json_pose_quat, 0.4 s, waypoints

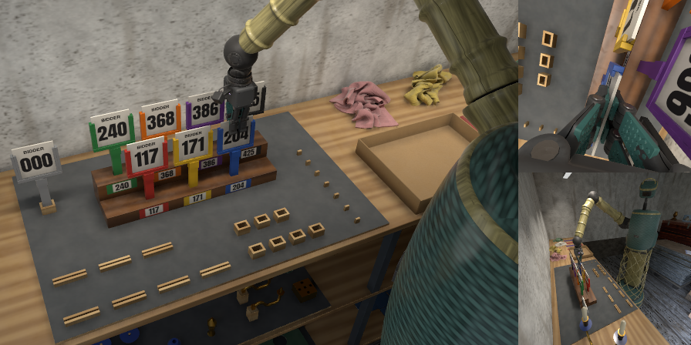R 773 -404 226, 0 -1 -100, 85 -52 0, 2. Base. Camera 152 632 1121, 35 -67 -66, -85 -52 8
{"arm": {"position": [0.773, -0.404, 0.226], "rotation": [0.002, 0.872, 0.490, -0.002], "gripper": 0.002}, "base": [0.000, 0.000, 0.000]}

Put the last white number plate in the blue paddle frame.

{"arm": {"position": [0.773, -0.405, 0.224], "gripper": 0.029}, "base": [0.000, 0.000, 0.001]}
